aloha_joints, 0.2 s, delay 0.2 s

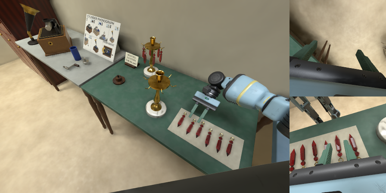R joints 81 47 -72 64 118 -99 61, 457 -303 69, -51 58 -64, 75 67 1, 33. L joints 136 78 -93 113 -78 106 -143, 400 421 328, 0 0 -100, 0 100 0, 110. Torso joints 436. Base. Camera 175 -11 586, 66 -10 -75, -15 -99 0
[2.368, 1.364, -1.619, 1.973, -1.361, 1.845, -2.503, 1.00, 1.420, 0.818, -1.256, 1.115, 2.059, -1.730, 1.070, 0.30, 0.436, 0.000, 0.000, 0.000]

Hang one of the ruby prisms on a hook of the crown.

[2.367, 1.364, -1.619, 1.973, -1.361, 1.845, -2.503, 1.00, 1.418, 0.800, -1.262, 1.095, 2.050, -1.747, 1.045, 0.28, 0.436, 0.000, 0.000, 0.000]
